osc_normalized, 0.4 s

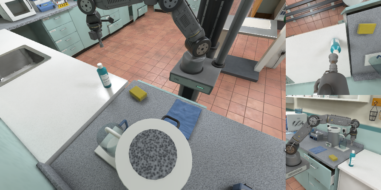R 431 -415 1165, 0 0 -100, -1 100 0, 40. Base. Camera 845 151 1505, -52 -40 -76, -55 83 -7

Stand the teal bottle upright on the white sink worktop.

done
